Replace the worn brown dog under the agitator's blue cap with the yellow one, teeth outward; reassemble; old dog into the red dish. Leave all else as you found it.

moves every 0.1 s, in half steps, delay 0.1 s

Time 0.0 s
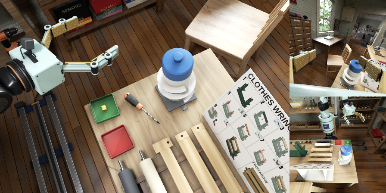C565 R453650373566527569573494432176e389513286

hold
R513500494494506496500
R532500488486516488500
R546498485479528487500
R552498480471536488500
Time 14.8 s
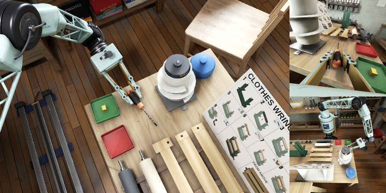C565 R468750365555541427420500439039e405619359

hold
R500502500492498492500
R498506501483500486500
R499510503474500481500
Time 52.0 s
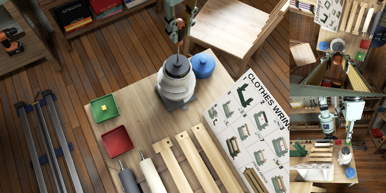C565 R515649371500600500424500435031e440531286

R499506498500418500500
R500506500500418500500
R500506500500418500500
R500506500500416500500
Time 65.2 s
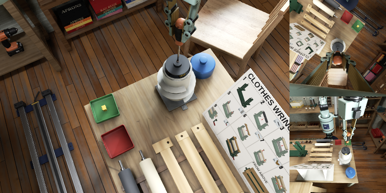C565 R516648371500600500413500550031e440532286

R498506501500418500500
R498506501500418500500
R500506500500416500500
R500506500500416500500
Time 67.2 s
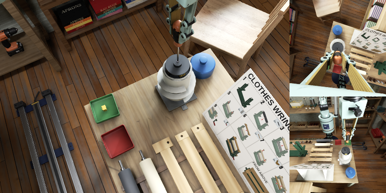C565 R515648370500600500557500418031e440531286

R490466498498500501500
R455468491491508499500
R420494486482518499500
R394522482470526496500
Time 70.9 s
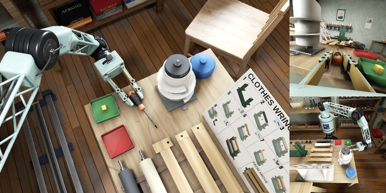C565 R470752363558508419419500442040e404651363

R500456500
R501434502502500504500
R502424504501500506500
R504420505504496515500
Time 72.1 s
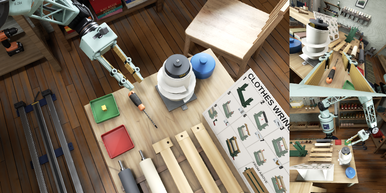C565 R473712366563541434437478425040e402586349

R511434506516478532500
R521436508517478530500
R527436506517476530512
R538436508522474530500
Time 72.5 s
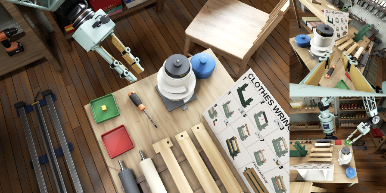C565 R476698367562562451457474414040e403558333

R555434507525470528500
R575436507527468528500
R595444507527466523500
R606454505528468519500
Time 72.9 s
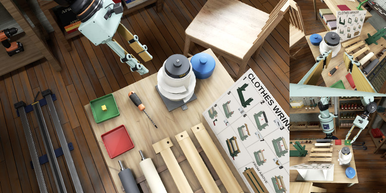C565 R490683369554581479486484402052e412532305

R602466504524474511500
R588476503519482505500
R563494504511490500500
R538508501506496498500
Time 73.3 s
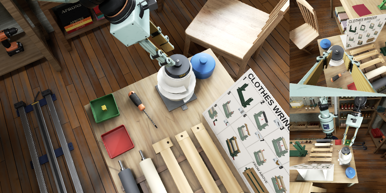C565 R510676370549587500503498400052e422526293

R516510502
hold
hold
hold
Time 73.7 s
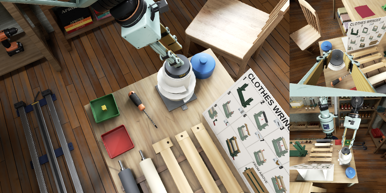C565 R513677370550587502504500400052e423527293

R503518501500500500492
R505532502
R509540501
R506536499
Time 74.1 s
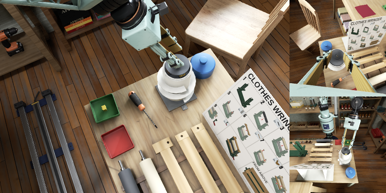C565 R514681371550587502504500400049e424529295

R506528499
R504522500
R502512499
hold
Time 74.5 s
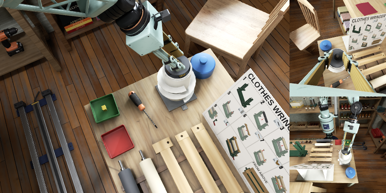C565 R515687370550587502504500400044e427532297

hold
R500500500500500500460
R500502500500500500460
R500500500500500500460
hold
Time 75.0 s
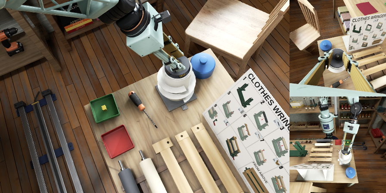C565 R515688370550587502504500400039e427532298

R500500500500500500467
hold
hold
hold
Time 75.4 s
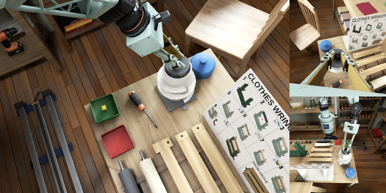C565 R515688370550587502504500400028e427532298

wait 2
R500490500
R500480500
R500470500
R501466497
R506460478
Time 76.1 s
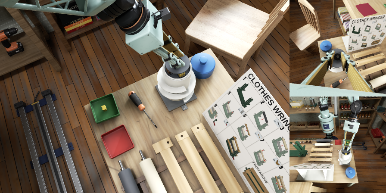C565 R515684370550587502504500400028e426531296

R514456452
R524472420
R532492397
R533508388
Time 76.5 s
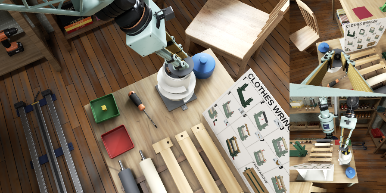C565 R518676361550586503505500400028e425524287

R532516386
R532530391
R529546396
R528564408
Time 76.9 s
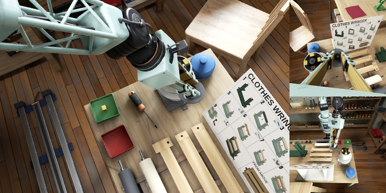C565 R526681333550587504505501400028e432519273

R523580421
R518592440
R512596458
R508602473
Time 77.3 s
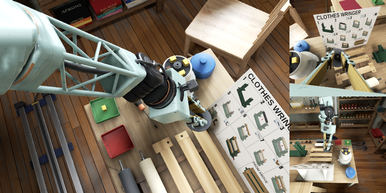C565 R530697319550587503505501400028e441524273

R504610483
R501614491
R499614498
R500598500
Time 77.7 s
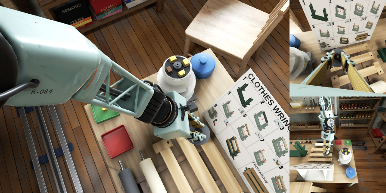C565 R531720314550587502504500400028e454538282

R499576503
R498552501
R501536502
R500524500
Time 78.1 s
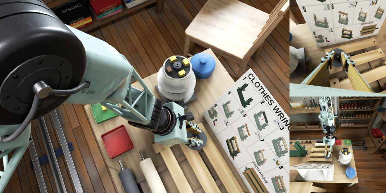C565 R531738314550586502504500400028e463552290

R500520500
R500514500
R500506500500500500517
hold
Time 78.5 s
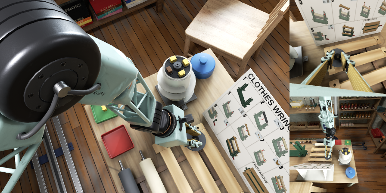C565 R531743314550587502504500400028e465556292

hold
hold
R500500500
hold
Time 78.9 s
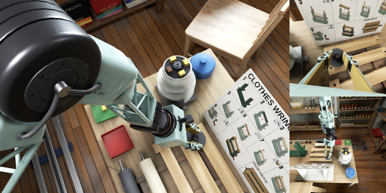C565 R531743314550587502504500400045e465556292

hold
hold
R496478500500500500526
R490452502
R485426506500498500500
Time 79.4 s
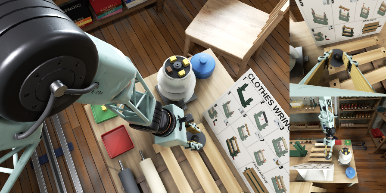C565 R530738314550586502504500400045e463552290

R486414513499498498500
R488402527498494496500
R489392546499490494500
R493390555498490496500
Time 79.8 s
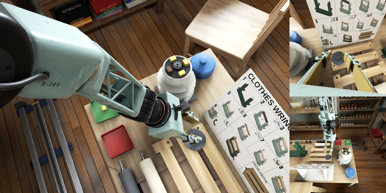C565 R528720319552585504508500400065e454540286

R491388556498488496500
R487396560499486498500
R483400566499486498500
R473414575500484500500
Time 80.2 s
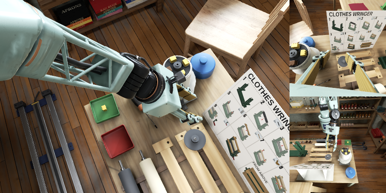C565 R525696331553584508517499402071e439526280

R465430580501482502500
R456450584502480504500
R449464589502478504500
R445482585500480504500
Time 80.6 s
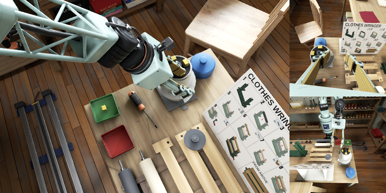C565 R516682349550585515530499405071e428520278

R448496577501482506500
R460504559502486506500
R473504540503490503500
R486504519503494501500
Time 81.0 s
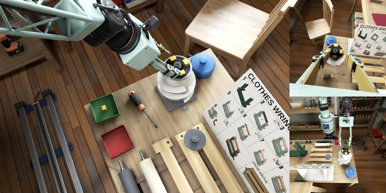C565 R506681365546586520541499409071e422520283

hold
hold
hold
R503520501501500502462
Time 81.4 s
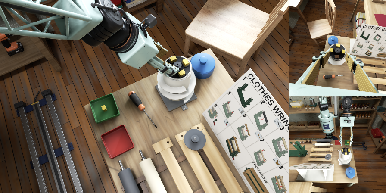C565 R505681365546586521542500409071e422520283

R508538503
R511546504
R508538503
R505530502
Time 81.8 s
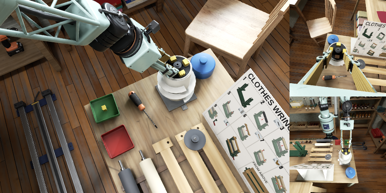C565 R507689366545587521542500409046e425524286

R505524502
R503514501
hold
hold
